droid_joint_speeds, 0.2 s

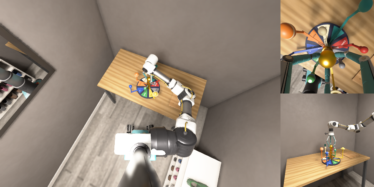R joints 54 24 -62 93 57 -102 167, 592 -88 979, 0 0 -100, -34 -94 0, 44, tips 0 -28 199, 26 15 199, -24 14 199. Torso joints 528. Base. Camera 32 -7 2027, 36 1 -93, 1 -100 0

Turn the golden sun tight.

[0.00, 0.00, 0.00, 0.00, 0.00, 0.00, 0.00, 0.83, 0.000, -0.026, 0.006, 0.031, 0.021, 0.013, -0.030, 0.017, 0.013, 0.000, 0.000, 0.000, 0.00]
